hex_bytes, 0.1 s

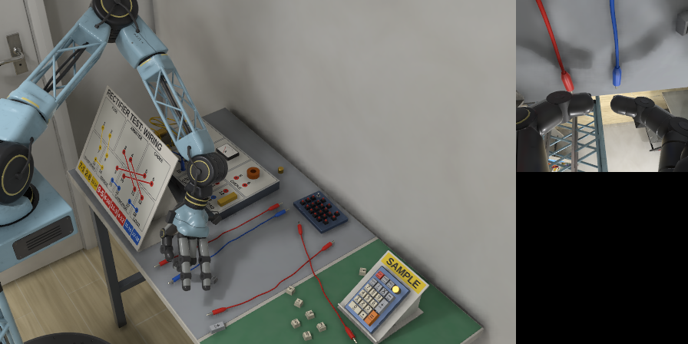R -216 1319 1155, -35 86 -37, 55 -14 -83, 19, tips 0 -22 158, 30 124 157, 0 20 160, -30 125 157. Base. Camera 1358, 0 65 76, 100 -1 0

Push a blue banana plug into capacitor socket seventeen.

8127F5821800800800E14800800800800800800800800800800800800800800800
